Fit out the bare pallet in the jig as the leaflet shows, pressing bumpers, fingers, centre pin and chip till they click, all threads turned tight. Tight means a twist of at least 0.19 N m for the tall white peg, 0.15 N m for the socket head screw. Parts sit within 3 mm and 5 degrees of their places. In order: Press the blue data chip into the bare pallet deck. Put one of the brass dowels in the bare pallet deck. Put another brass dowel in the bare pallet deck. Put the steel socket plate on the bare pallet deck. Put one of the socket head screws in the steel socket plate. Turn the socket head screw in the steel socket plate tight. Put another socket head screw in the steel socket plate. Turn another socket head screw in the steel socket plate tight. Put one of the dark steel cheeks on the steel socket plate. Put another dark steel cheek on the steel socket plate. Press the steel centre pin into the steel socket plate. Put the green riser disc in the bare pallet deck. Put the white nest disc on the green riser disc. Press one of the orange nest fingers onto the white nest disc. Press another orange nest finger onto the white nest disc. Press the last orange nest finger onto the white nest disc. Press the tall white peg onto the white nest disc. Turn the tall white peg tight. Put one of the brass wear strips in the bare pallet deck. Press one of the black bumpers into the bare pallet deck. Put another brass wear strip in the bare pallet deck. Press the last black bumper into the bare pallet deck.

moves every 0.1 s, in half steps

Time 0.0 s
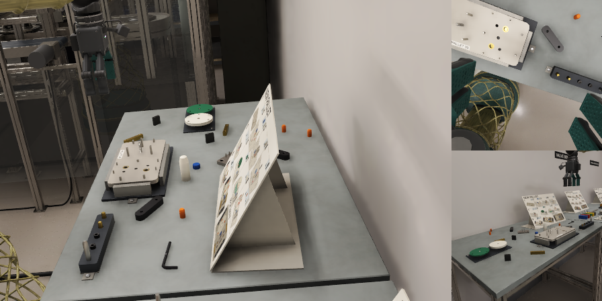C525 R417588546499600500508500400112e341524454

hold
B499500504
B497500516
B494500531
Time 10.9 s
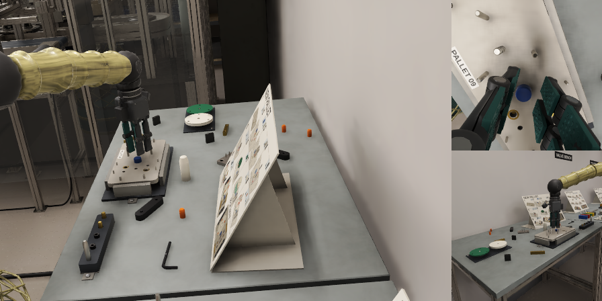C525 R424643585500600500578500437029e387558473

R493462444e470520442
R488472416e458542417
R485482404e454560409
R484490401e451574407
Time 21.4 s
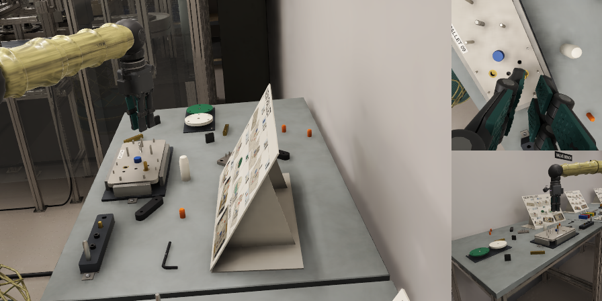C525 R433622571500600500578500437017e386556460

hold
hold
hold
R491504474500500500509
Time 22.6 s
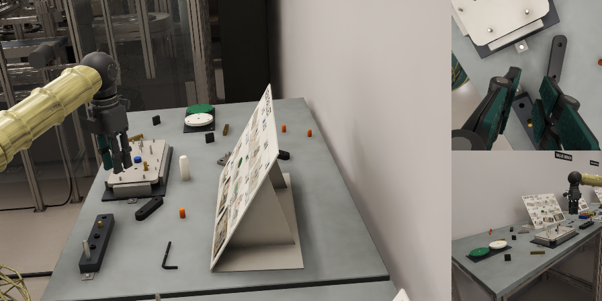C525 R421633530500600501578501437026e360593430

R468546402
R473552410
R476556422
R483552444
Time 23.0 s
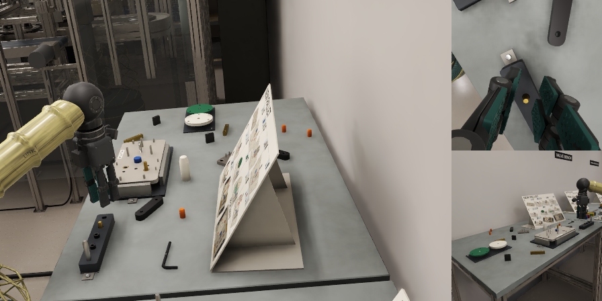C525 R415644512500600501577501437026e342617423

R488544465
R494524484
hold
R499498502
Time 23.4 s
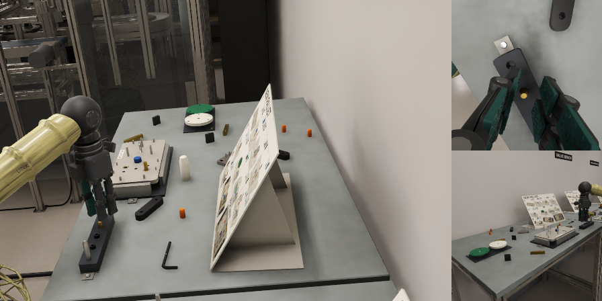C525 R414649509500600501577500437026e336622422

hold
R499502502
R502516501
R503528502497500500500
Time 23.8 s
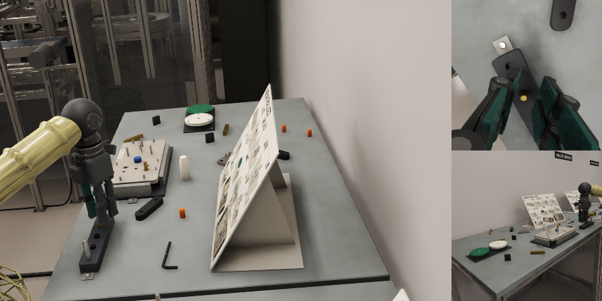C525 R415651509500600500577500437026e336622422

R500530503
R499524504
R499514502
hold
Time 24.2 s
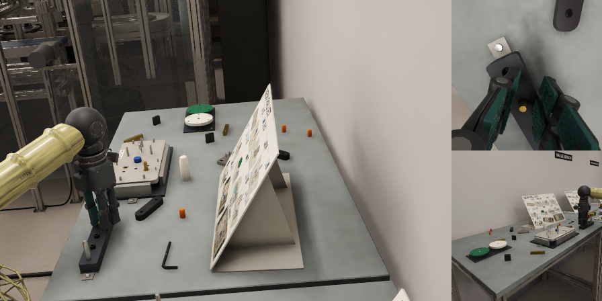C525 R415656509500600499577500437026e336621421

R498498499
hold
hold
R499500502
R499500502500500500474
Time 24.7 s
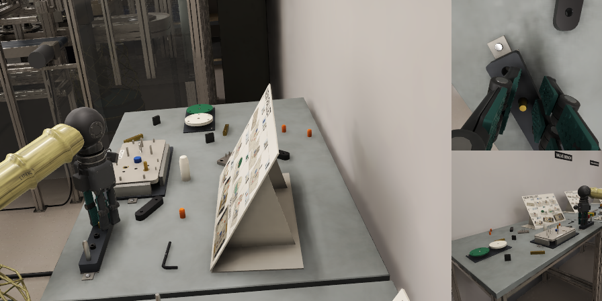C525 R415656509500600499577500437026e335621421

hold
hold
hold
hold
hold
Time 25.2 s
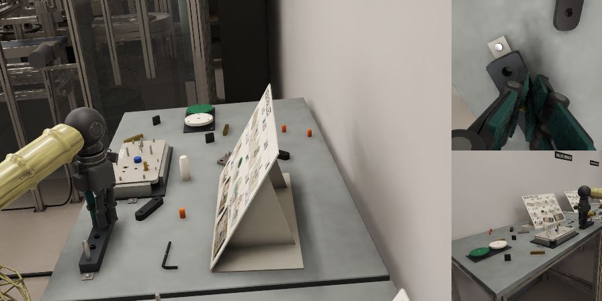C525 R415656509500600499577500437009e335621421

R499490502
R499474502
R499458502
R500446500
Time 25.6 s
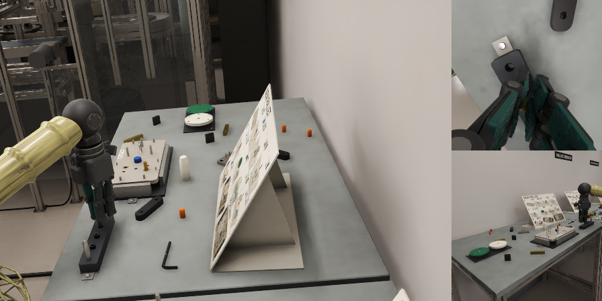C525 R415651509500600499577500437009e336621421

R500442517500492500500
R500446549500480500500
R500454576500470500500
R500460590500466500500
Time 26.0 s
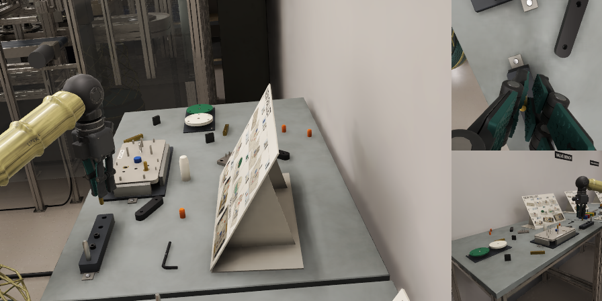C525 R415639520500600499587499450009e346611424

R497466598500466500500
R499474602502466501500
R499484602502466501500
R499490602503464500500
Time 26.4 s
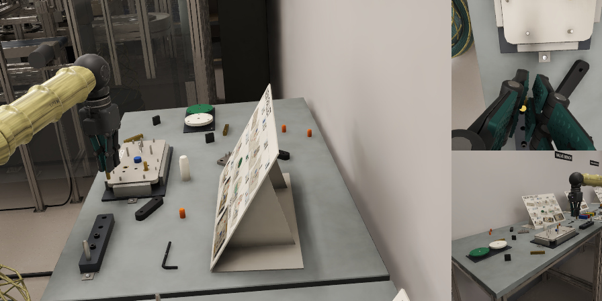C525 R414634539500600498596500471009e362589432

R499496602503464500500
R498500604503464500500
R498506604503466500500
R498512604503466500500
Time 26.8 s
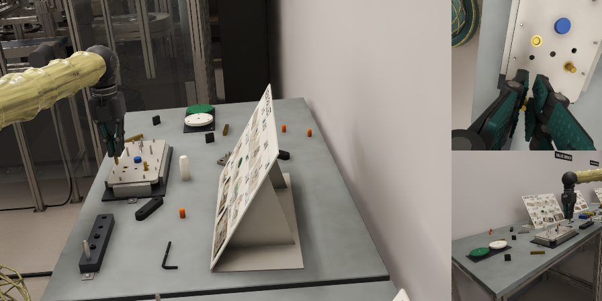C525 R414635563500600499600500500009e377569447

R498516594503466500500
R500520580503470500500e548460571
R500524556503480500500e535482551
R499534529e519496525
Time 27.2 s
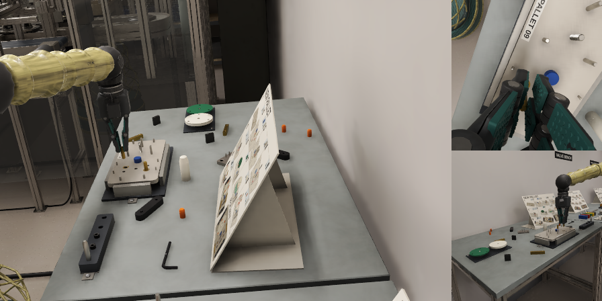C525 R414640578500600499598500519009e388558463

R500532507501498498500e509508509
R500518500
hold
hold
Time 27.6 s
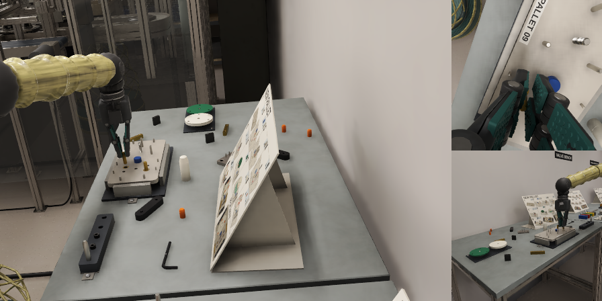C525 R414643579501600500598499519009e389559464

R498498499
hold
hold
hold
R499506502
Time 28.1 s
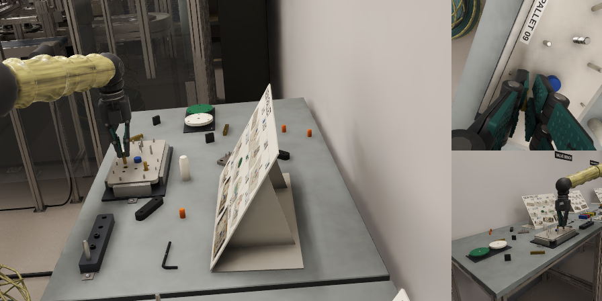C525 R414643578501600500598499519009e389559463

R500512500500500503500
R500514500
R500514500
R497518500
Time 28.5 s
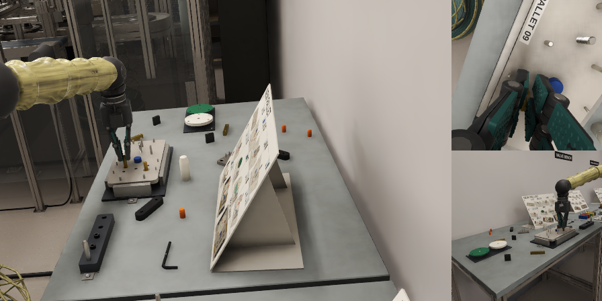C525 R414646578499600500598501519009e389560464

R497520500
R500514500
hold
hold
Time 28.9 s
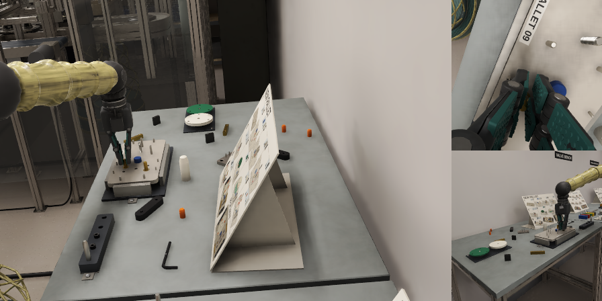C525 R414649578499600500598501519009e390560464

R499504502500500500510
R499504502500500500508
hold
hold
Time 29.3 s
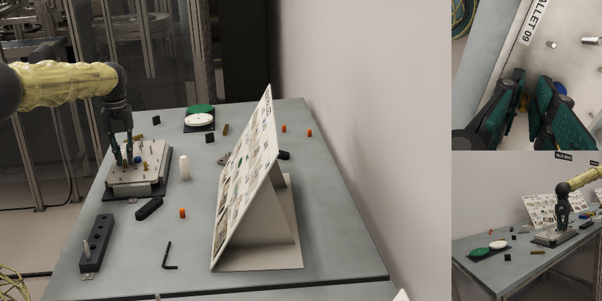C525 R414649578499600500598501519017e390561465

R498494499
R500480500
R499466502
R499460502
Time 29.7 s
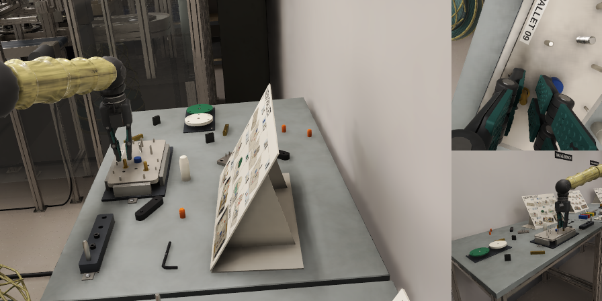C525 R414644578499600500598501519017e389560464

R499462502
R499476502
hold
hold
hold
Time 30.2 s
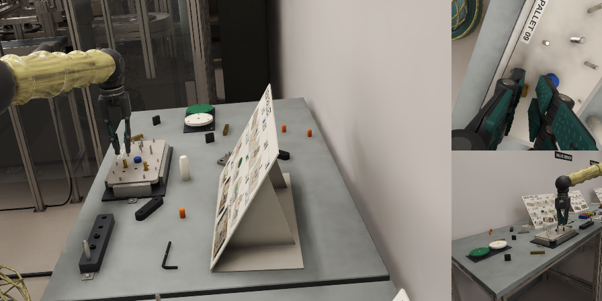C525 R414640578499600500598501519017e388558463

R521492505500508500535e505502506
R546484511500516500500e510496517
R571482518500522500500e517486531
R587484522500528500500e522480542
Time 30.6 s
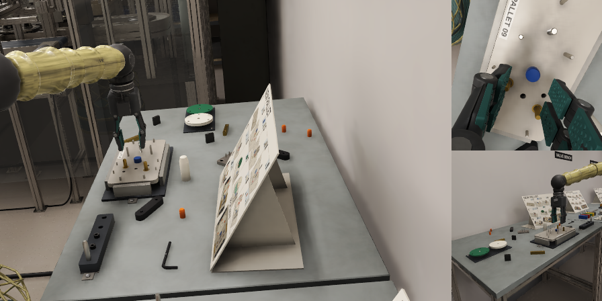C525 R423638580499600500600501509052e390557467

R603486524501532498500e526480550
R612490525501536498500e529482557
R615498527500536497500e533486565
R615506527498536499500e534490570
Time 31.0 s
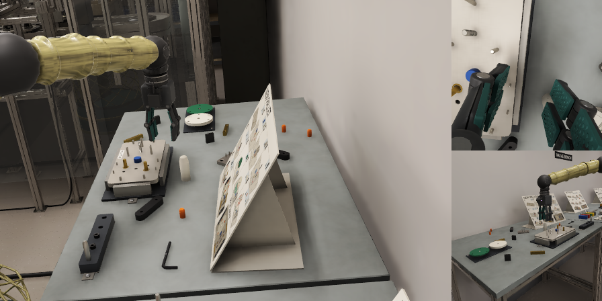C525 R447636586499600500599501483052e397553479

R615514527500538497500e534496573
R614520526501538498500e534504573
R609532525501536498500e535512576
R605544525500536497500e533520575
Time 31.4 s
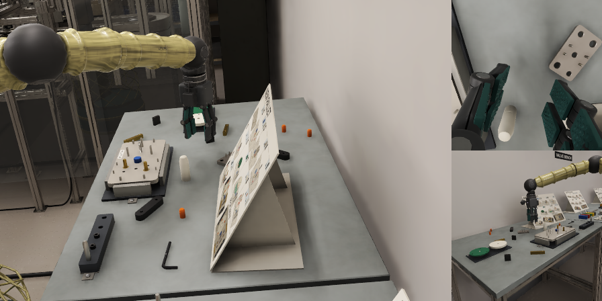C525 R471641591498600500590502457052e405553496

R588550520500532497500e531526568
R570550515501526496500e524524556
R549544510501522496500e517522541
R533534509500516497500e514522532
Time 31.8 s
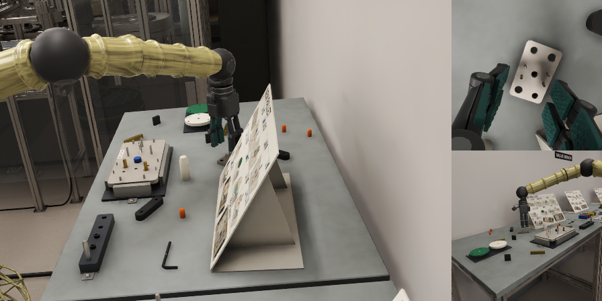C525 R487651595499600500579501439052e410559509

R517520507
hold
hold
R497498498
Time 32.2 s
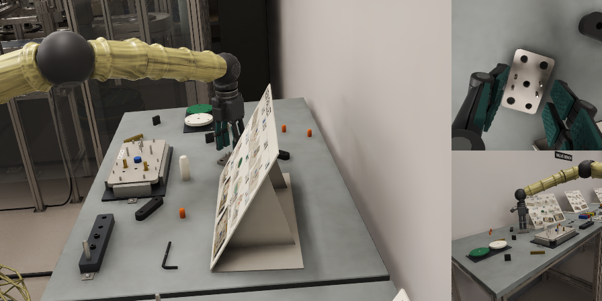C525 R490654596499600500577500436052e411561512

hold
hold
R500498500500502500500
hold
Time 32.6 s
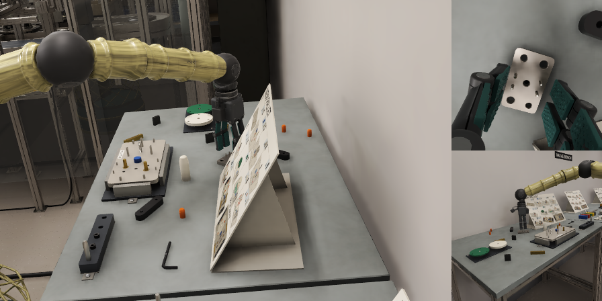C525 R490654596500600500577500436052e411561511

hold
hold
R499512502
R498524503501498498500
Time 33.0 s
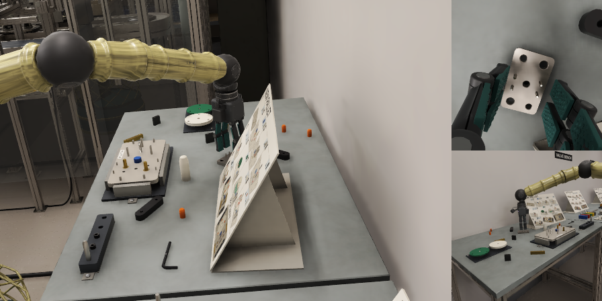C525 R490655596500600500577500436052e411561512

R499528502
R498522499
R498510499
R499502502
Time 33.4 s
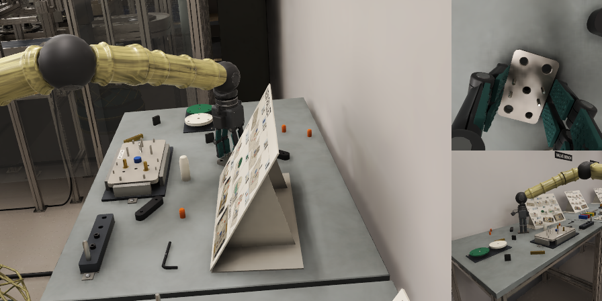C525 R489660596500600501577500436052e412563512

hold
hold
R500498500500500500460
R500498500500500500460
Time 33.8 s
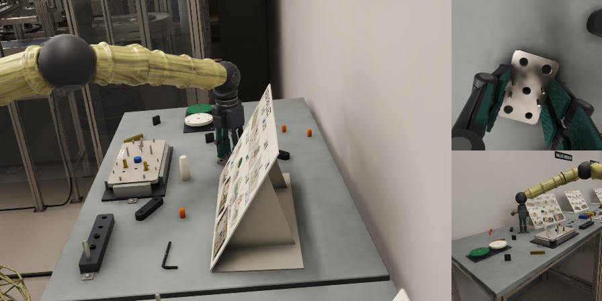C525 R490660596500600501577500436039e412563512

R499498502498500499460
R497498500498500499490
R497496500500500500490
R500486500500500500490
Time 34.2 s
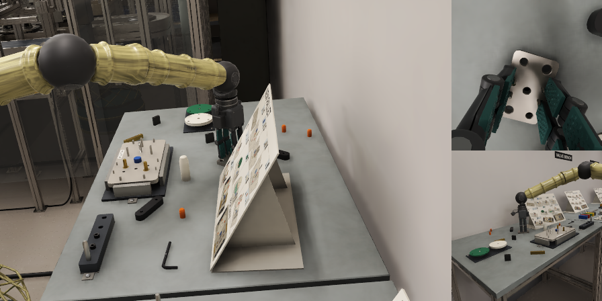C525 R489660596500600500577500436037e412562512

R497470500500502500500
R482452497500510500500e491482479
R465442490500518500500
R445432481500524500500
